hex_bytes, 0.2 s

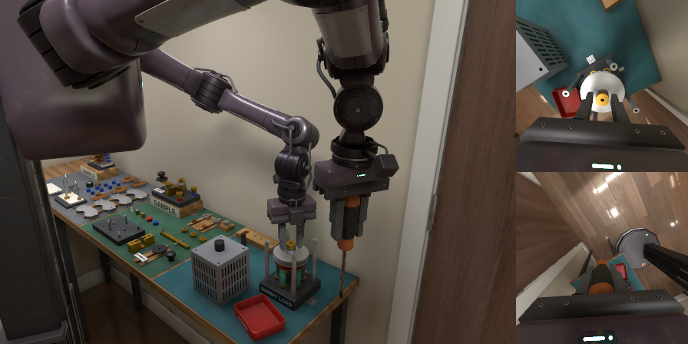R 143 313 548, 0 100 0, -94 0 -34, 29. L 76 503 816, 0 100 0, 97 0 23, 32. Base. Camera 647, 0 36 93, 100 1 0

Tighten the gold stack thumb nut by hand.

800800800800800800FF58008057FD8047EA2F6B50800800800
